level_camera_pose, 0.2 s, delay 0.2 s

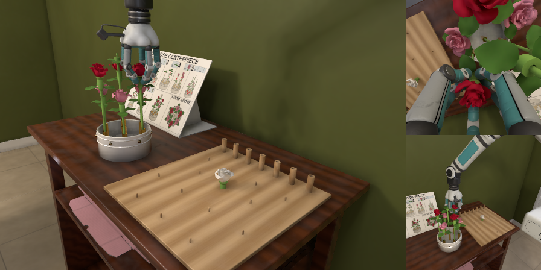R -174 177 865, -3 100 1, 53 1 85, 19, tips 0 -18 147, 17 -5 146, 10 14 146, -10 14 146, -17 -6 146. Base. Camera 418, 1 37 93, 100 -3 0
R457544466497600501553501585019t500500500i500500500m500500500r500500500l500500500 B500500500

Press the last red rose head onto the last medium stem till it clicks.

R457544466483598504553505585028t500494500i506498500m504505500r497505500l494498500
